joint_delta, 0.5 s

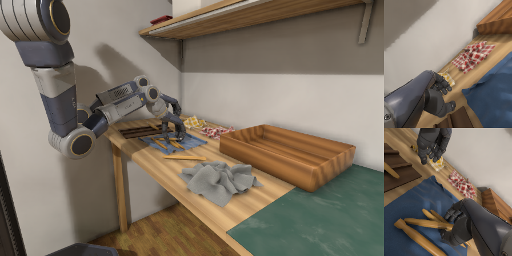R joints -55 20 34 89 -22 -69 17, 506 -17 780, 2 0 -100, 100 6 2, 26, tips 15 27 124, 21 68 125, 4 67 125, -13 68 122, -27 70 109. L joints -4 24 -1 87 4 -62 -5, 608 141 838, 21 -4 -98, -97 15 -21, 24, tips 15 -27 124, 21 -67 126, 4 -66 125, -13 -67 122, -28 -69 109. Torso joints 553. Base. Camera 74 -766 1070, 56 78 -27, 81 -58 1

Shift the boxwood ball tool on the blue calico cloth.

R494533490459459504543501t500500500i500500501m500500500r500499500l500500500 L547485533597464324525500t500500500i500500500m500500500r500500500 B500500500
